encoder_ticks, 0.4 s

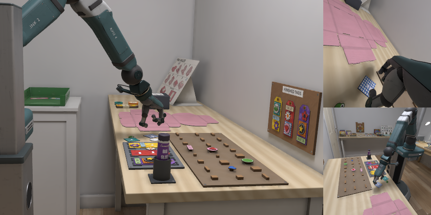R joints 59 37 106 0 0, 380 -495 30, 0 0 -100, 53 -85 0, 31, tips 16 15 108, 16 79 109, 6 43 74. Torso joints 595. Base. Camera -961 -303 343, 97 -16 -17, -16 -99 4
2715,2470,3258,2043,2043,31,16,15,108,16,79,109,6,43,74,595,0,0,2048

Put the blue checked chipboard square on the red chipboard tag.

2715,2490,3256,2024,2043,31,15,15,108,15,79,109,6,43,74,595,0,0,2048
